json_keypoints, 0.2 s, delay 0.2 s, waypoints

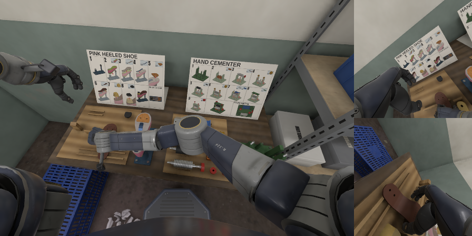R 395 352 51, 46 -4 -89, 10 99 1, 67, tips 15 6 124, 24 88 125, 6 88 125, -10 40 66, -21 39 60. L 443 361 332, 0 0 -100, -100 0 0, 47, tips 15 -15 124, 24 -78 125, 6 -78 125, -10 -40 66, -21 -39 60. Base. Head 0 57. Camera 103 4 697, 54 0 -84, 0 -100 0
{"right": {"points": [340.5, 356.8, 157.6, 390.6, 308.7, 50.5, 399.7, 395.1, 51.2], "thumb": [15.0, 5.8, 124.4], "index": [23.9, 87.9, 125.4], "middle": [6.4, 87.5, 125.4], "ring": [-9.9, 40.2, 65.9], "little": [-21.4, 38.7, 60.1]}, "left": {"points": [443.4, 360.9, 451.5, 409.6, 360.5, 331.6, 476.7, 360.6, 331.5], "thumb": [14.9, -15.4, 124.5], "index": [23.6, -77.6, 125.4], "middle": [6.1, -77.5, 125.3], "ring": [-9.6, -40.0, 66.0], "little": [-21.3, -38.7, 59.6]}, "base": [0.0, 0.0, 0.000], "head": [0.001, 0.994]}

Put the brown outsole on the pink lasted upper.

{"right": {"points": [340.4, 356.6, 147.5, 390.4, 308.9, 40.3, 400.0, 394.9, 41.5], "thumb": [15.1, 5.5, 124.4], "index": [23.8, 88.1, 125.4], "middle": [6.3, 87.4, 125.4], "ring": [-10.0, 40.3, 66.1], "little": [-21.1, 38.8, 60.2]}, "left": {"points": [443.5, 361.1, 450.7, 409.8, 360.7, 330.7, 476.7, 360.8, 330.6], "index": [23.6, -77.8, 125.4], "middle": [6.0, -76.9, 125.3], "ring": [-9.7, -40.0, 65.3], "little": [-20.8, -38.8, 59.3]}, "base": [0.0, 0.1, 0.000]}
